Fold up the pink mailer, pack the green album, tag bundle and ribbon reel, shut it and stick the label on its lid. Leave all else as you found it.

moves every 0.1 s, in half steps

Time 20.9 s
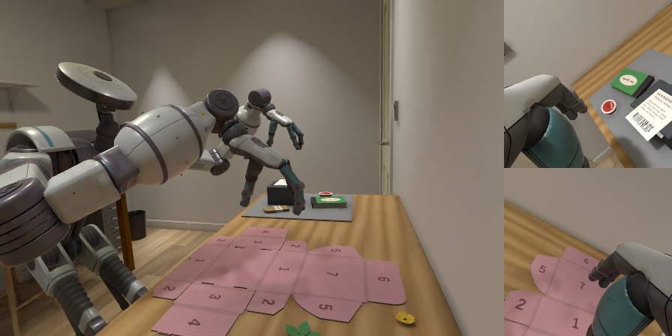C509 R508549435499600500588500452119t521486652i530630654m506630655e401535380 L533531605500600500412500548119t521513652i530370654m506370654e449554673

hold
R500494500e505514507 L500494500
R500478500e514532519 L498480500e502486498
R500462500e519536530 L498462500e504472496
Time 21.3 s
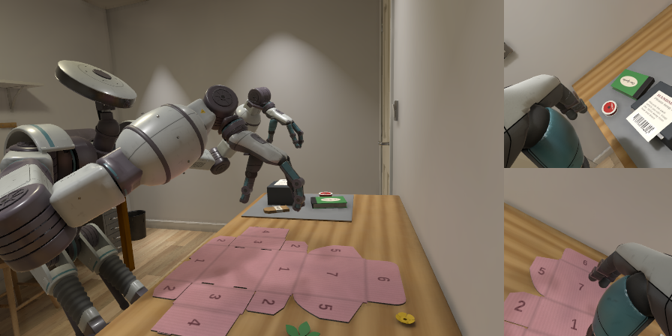C509 R508545436499600500588500452119t521486652i530630654m506630655e402538381 L533528605500600500412500548119t521513652i530370654m506370654e449553673

R500450500e523526536 L500450500e504458498
R498448502498500500500e521514536 L500448500e502452500
R498452502e519506534 L500450500e500452500
R500458500e515504534 L500456500e500456500
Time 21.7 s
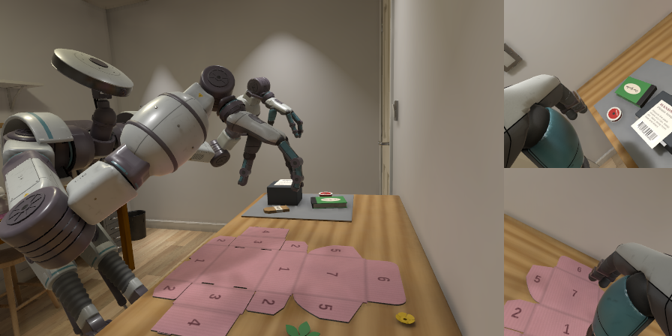C509 R508534436500600500588500452119t521486652i530630654m506630655e407542389 L533517605500600500412500548119t521513652i530370654m506370654e450542672

R502468500e513506535 L502464500e498464500
R502482498e513516535 L502480500e496478498
R502498500e511526529 Le498494498
R500506500500500502500e508520517
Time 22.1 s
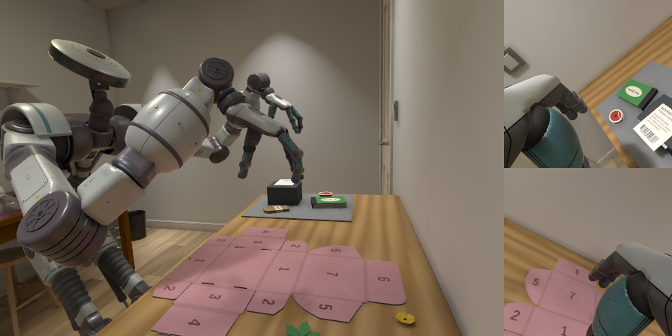C509 R508531436500600500588500452119t521486652i530630654m506630655e409545396 L533514605500600500412500548119t521513652i530370654m506370654e449537672

hold
hold
hold
B500499501
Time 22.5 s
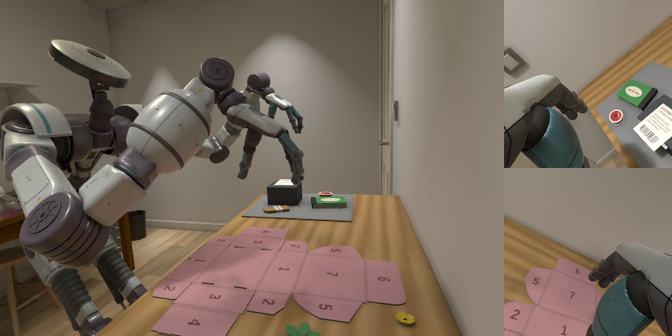C509 R508531435499600500588501452119t521486652i530630654m506630655e409546396 L533513605500600500412500548119t521513652i530370654m506370654e449537672

B498495503
B496490506
B495483510
B493477514
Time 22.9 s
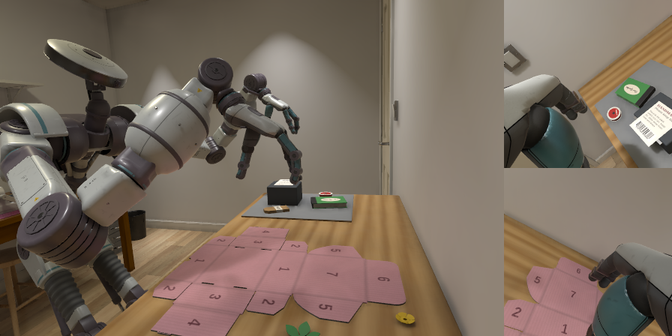C509 R507531436499600500589501454119t521486652i530630654m506630655e409546395 L528514606500600500411500546119t521513652i530370654m506370654e444537671

B491472518
B490469520
B490466521
B490465522
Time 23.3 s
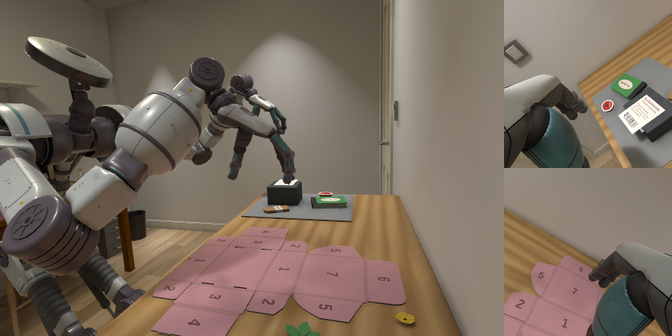C509 R502531436499600500591501460119t521486652i530630654m506630655e407546389 L513513607500600500409500541119t521513652i530370654m506370654e427537667

B489464522
B489465522
B490468521
B491471519
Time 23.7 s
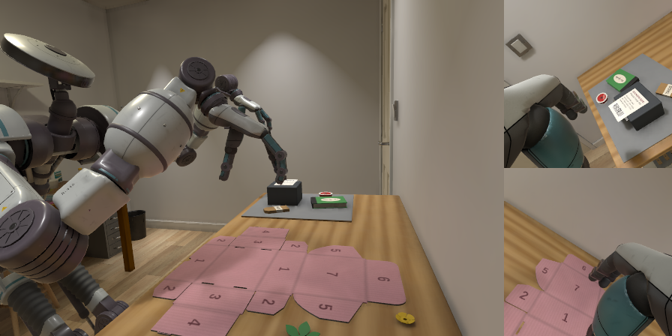C509 R497531435499600500594501466119t521486652i530630654m506630655e406546383 L497513607501600500406501535119t521513652i530370654m506370654e407537661

B492475515
B494480512
B496486509
B498493505
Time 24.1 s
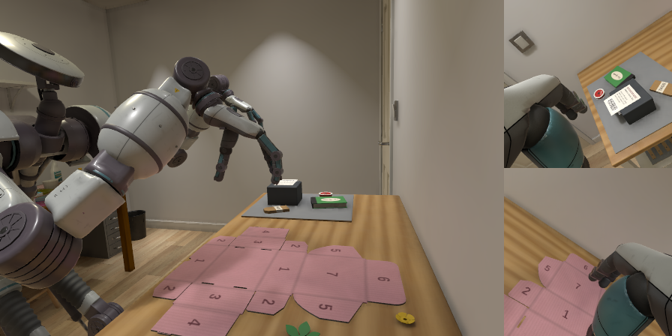C509 R495531434499600500595501469119t521486652i530630654m506630655e405546379 L489513606501600500405501531119t521513652i530370654m506370654e395538657

hold
hold
hold
hold
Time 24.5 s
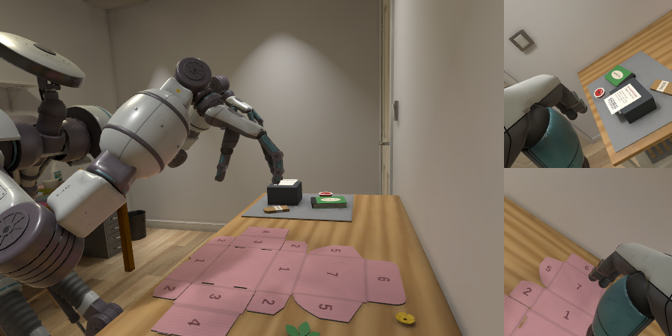C509 R496531435499600499595501469119t521486652i530630654m506630655e405546379 L489513607500600500405500531119t521513652i530370654m506370654e395537657

hold
hold
hold
hold
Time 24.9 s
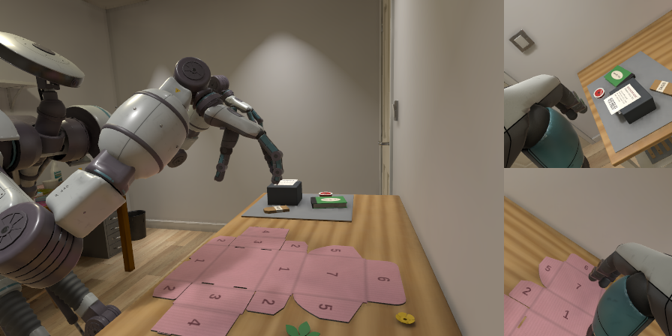C509 R495531435499600500595501469119t521486652i530630654m506630655e405546379 L489513606500600500405500531119t521513652i530370654m506370654e395537657

hold
L500502496
L503506492500504500500
L505510488500506500500e504506496
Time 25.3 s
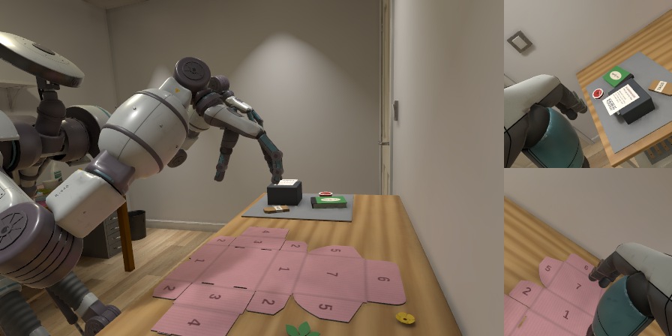C509 R495531435499600500595501469119t521486652i530630654m506630655e405546379 L489514605500600500406500533119t521513652i530370654m506370654e395537657

L508514483498508502500e511506493
L508518475498510502500e513510491
L509520469498514502500e513512491
L512524463498516502500e515514489
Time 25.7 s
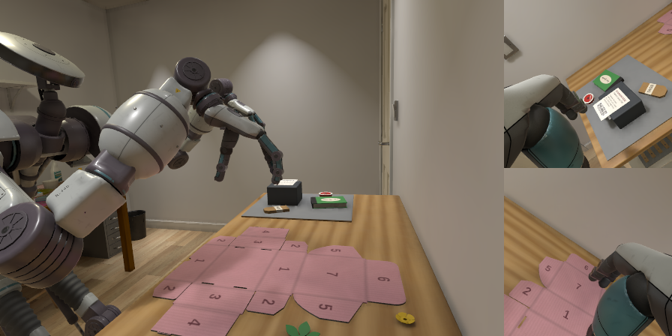C509 R495531435499600500595501469119t521486652i530630654m506630655e405546379 L491518599499600499409499541119t521513652i530370654m506370654e397539655

L512528457498518502500e517514488
L513530449496522502500e519516486
L514532443496524502500e522516484
L514534437496524500500e524522480
